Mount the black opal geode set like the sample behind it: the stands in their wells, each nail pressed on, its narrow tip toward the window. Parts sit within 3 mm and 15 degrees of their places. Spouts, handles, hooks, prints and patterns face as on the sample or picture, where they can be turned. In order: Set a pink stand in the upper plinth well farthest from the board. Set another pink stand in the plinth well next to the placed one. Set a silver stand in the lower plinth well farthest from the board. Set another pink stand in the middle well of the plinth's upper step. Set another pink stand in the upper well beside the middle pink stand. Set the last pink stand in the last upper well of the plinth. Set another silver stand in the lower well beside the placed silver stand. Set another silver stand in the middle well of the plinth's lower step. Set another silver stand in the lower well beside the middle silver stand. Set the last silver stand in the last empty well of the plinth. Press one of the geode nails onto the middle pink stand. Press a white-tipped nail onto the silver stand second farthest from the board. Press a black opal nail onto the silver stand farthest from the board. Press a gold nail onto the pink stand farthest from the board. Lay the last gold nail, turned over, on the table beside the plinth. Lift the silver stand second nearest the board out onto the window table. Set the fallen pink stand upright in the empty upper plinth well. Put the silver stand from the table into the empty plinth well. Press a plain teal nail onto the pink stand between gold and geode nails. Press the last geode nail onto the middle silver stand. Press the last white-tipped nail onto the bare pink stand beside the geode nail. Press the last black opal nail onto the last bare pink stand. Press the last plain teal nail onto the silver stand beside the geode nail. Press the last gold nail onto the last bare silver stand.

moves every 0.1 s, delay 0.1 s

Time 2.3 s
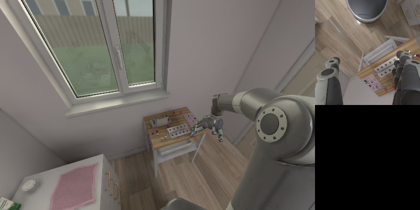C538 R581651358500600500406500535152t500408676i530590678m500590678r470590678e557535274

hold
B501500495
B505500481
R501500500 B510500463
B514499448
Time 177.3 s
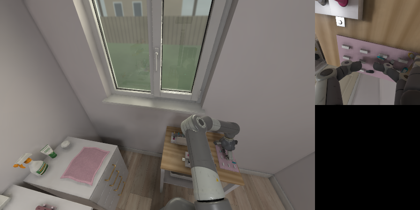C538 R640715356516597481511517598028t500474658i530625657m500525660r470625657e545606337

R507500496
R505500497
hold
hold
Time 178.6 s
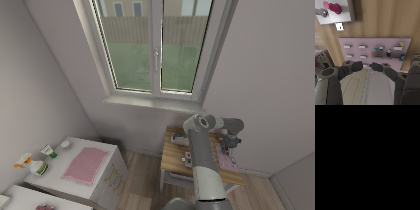C538 R640708360506598480552515584022t500476658i530623658m500521660r470624658e550608337

R498500512504543501500e515517502
R498500513504543500500
R498501513504544499500
R497500512504544498500
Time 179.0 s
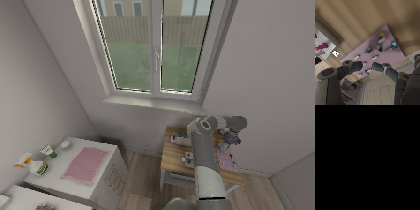C538 R639708366494599485593511535023t500476658i530624657m500522660r470625657e555614338

R497499512503543498500e498514501
R496500512503543498500e496517502
R496501513503543497500e493515502
R496500513502543497500e490514501
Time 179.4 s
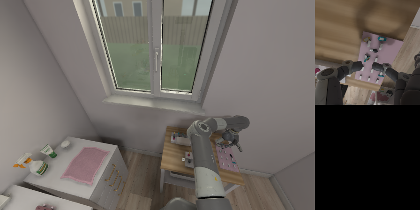C538 R637707371491599494595506470023t500476658i530624657m500522660r470625657e553620338

R497500512501543497500e490518501
R497500512501543496500
R496501513500543496500
R496500514500544497500e490519499
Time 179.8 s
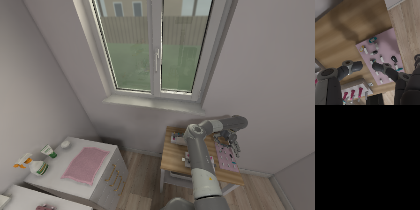C538 R636708376495600499564503423023t500476658i530624657m500522660r470625657e548629339

R497501513499544497500e494521499
R497502512498542497500e495520498
R497509511498535498500e499521497
R498517508499527498500
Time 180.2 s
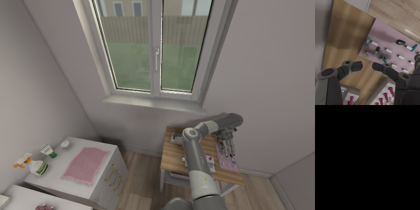C538 R634708382499600499504499400023t500476658i530624657m500522660r470625657e547638338

R499517504500515499500
R499510501500505500500
R500504500
hold
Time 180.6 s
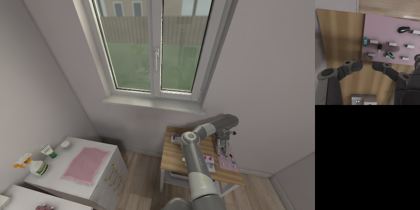C538 R634714384500600498485498401023t500476658i530624657m500522660r470625657e548642337

hold
hold
hold
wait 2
R500490499t500498500m500502500
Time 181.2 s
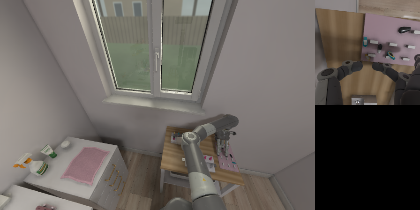C538 R634714384500600498485498401023t500476658i530624657m500522660r470625657e548642337

R500480499501497500500
R499474495501487501500m500502500
R499475491501476503500e497476502
R499483487502466504500e500477502
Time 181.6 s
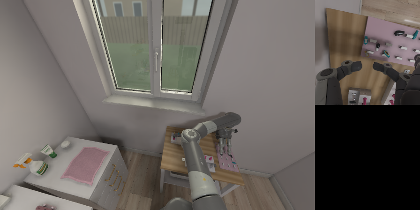C538 R634705382498600500504500400027t500474658i530624657m500524660r470625657e546633338

R498494484502459505500
R497499483500456505500
R498500483499455505500
R498500484499455505500e507479499
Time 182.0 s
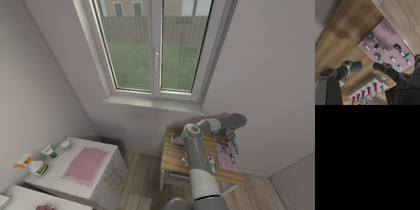C538 R632703373491600497571504429027t500474658i530624657m500524660r470625657e548622339

R498500484498456505500e508483499
R497500484497456505500e505482498
R497499484496456505500e504482498
R497499484496456504500e498485498
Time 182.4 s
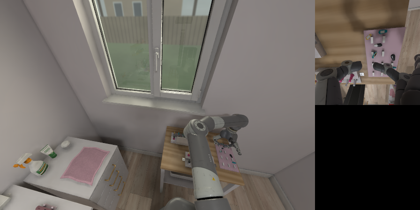C538 R631703367489599487598508480027t500474658i530624657m500524660r470625657e550614338

R496500484495456503500
R495500484495456502500
R496500484494456501500e481488498
R496500483494456500500e475488497
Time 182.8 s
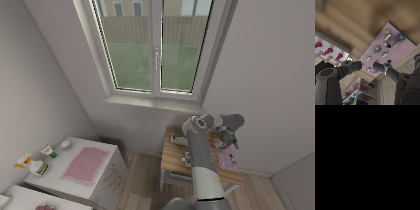C538 R630703359501597475584513552027t500474658i530624657m500524660r470625657e545608337

R495501484494457499500e472487496
R496503484495461498500e472488495
R498507485496467498500e476491495
R500509489497480499500
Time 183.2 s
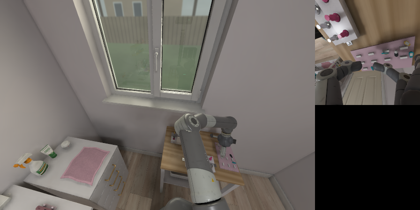C538 R629705352517595474545516588027t500474658i530624657m500524660r470625657e534602335

R501508494499493499500
R501505498
hold
hold
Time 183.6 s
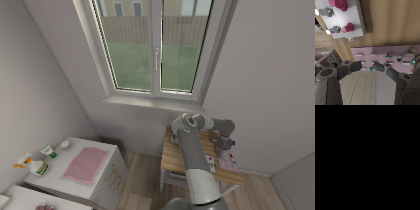C538 R629707351519595474543516589027t500474658i530624657m500524660r470625657e532602335

hold
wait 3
R500509499
R499518499
R499517499
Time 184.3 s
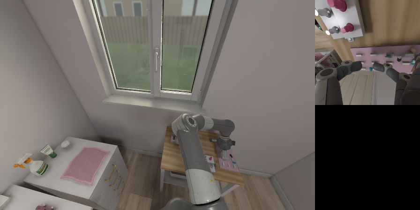C538 R629711351518595474543516589027t500474658i530624657m500524660r470625657e533604336

R499511499
R500507500
R500504501i500501499
R499503502
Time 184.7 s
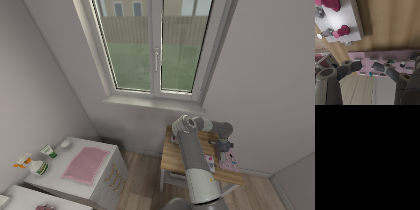C538 R629714351519595474543516589027t500474658i530625656m500524660r470625657e533606336

R498502503
R499501503i500502499
R498501503499501501500
R491501505498507501500i500500501
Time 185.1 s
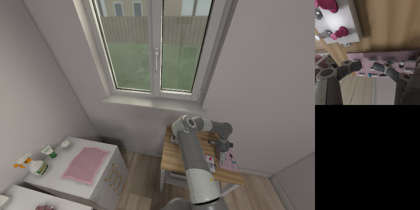C538 R628714352518595475543516589027t500474658i530628654m500524660r470625657e533606336

R484500508499515500500i500496504e494514502
R478501512499521500500i500497503
R476501514499523500500i500497503
R477501517499524501500i500499501
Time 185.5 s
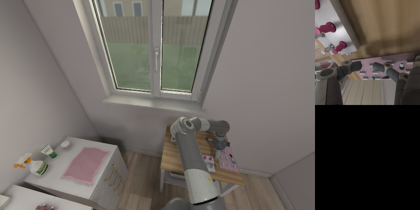C538 R621715356512595471563516576027t500473658i530627655m500524660r470625657e531611337

R478501519499524501500
R479501521499525501500
R482501520500523501500
R489500513500514501500e506509502
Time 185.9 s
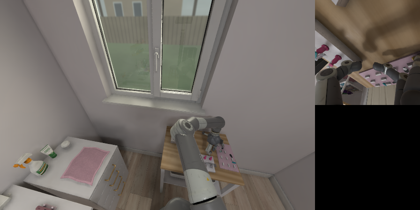C538 R611715364500595468586516548027t500473658i530626656m500524660r470625657e533615337

Ri500497502e502506501
Ri500498502
hold
hold
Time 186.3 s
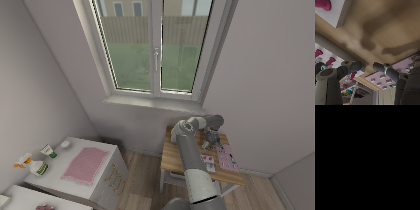C538 R609715367497595468590517541027t500473658i530625657m500524660r470625657e533617338

R500495500i500500499
R500490500i500499501
R500488500i500501499
R500489499i500503497
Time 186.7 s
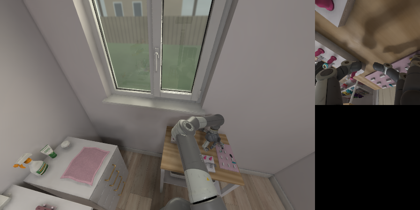C538 R609712367497595468590517541027t500473658i530622659m500524660r470625657e533615337

R500491500i500502498
R500495500i500502498
Ri500503497
R501500500
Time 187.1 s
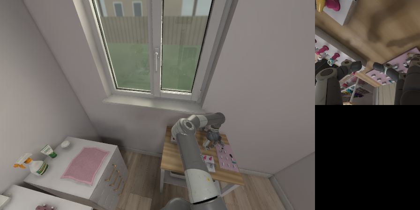C538 R609709367497595468590517541027t500473658i530622659m500524660r470625657e533613337

hold
R500500500
hold
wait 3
R503493504501498500500
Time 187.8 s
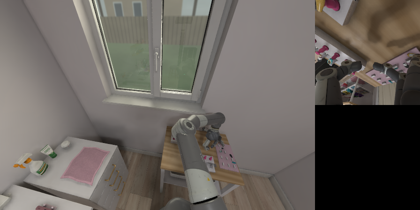C538 R609709367497595468590517541027t500473658i530622659m500524660r470625657e533613337

R507486508503494500500
R516487513506486500500
R525492518509478500500
R531496521512472501500e517487500
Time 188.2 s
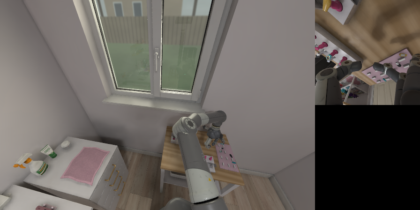C538 R616704372502597476579513560027t500473658i530622659m500524660r470625657e536608337

R534498521513470502500e522486499
R535501520513470503500e532486499
R534505520512472505500e539489497
R527516516510478504500e537500499
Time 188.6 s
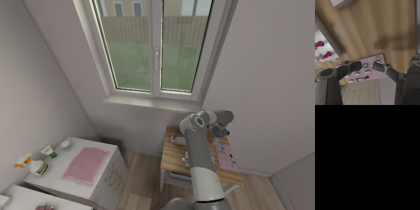C538 R629705381504600493549504587027t500473658i530622659m500524660r470625657e550603336

R519526511507485503500
R508523506
R502514502502498500500
R500506500
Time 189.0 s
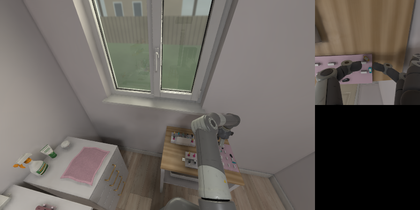C538 R635714385500600501532499595028t500473658i530622659m500524660r470625657e558606336

hold
hold
hold
hold
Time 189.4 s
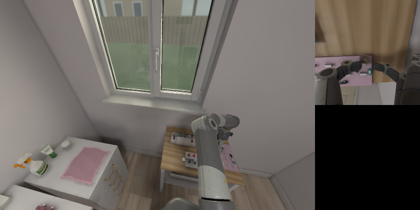C538 R635714385501600502532498595028t500473658i530622659m500524660r470625657e558606336

hold
hold
R499507498t500501499i500502498m500498499r500499501
R498514497t500503499i500499500m500495498r500495504
R498516498t500501499i500502498m500498499r500500501
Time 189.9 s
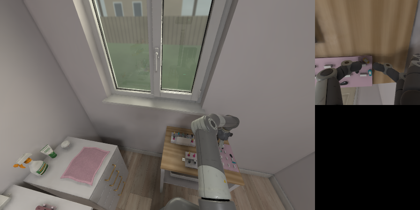C538 R635718384501600502532498595024t500475657i530620661m500522659r470622659e558607336

R499513500t500503499i500502499m500497499r500497503
R500508500t500501500i500506495m500500501r500503498
R500505500i500504496m500498500r500501500
R499502502t500502500i500498502m500495499r500496503
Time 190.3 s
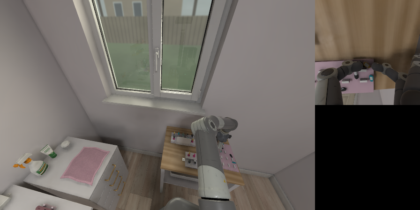C538 R635721385501600502532498595022t500476657i530623658m500521659r470624658e558609337

R499500505t500501501i500501499m500501501r500501499
R499500506m500502501
R499500506t500500501i500502498
R498501506i500503497
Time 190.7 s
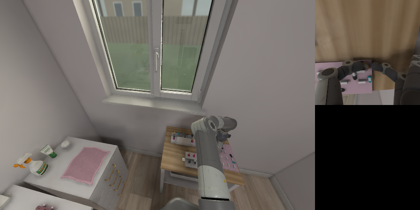C538 R634721387501600502532498595021t500476658i530622659m500521660r470624657e559610337

R499501505
R499499502
R500496500
R501492498e497497500
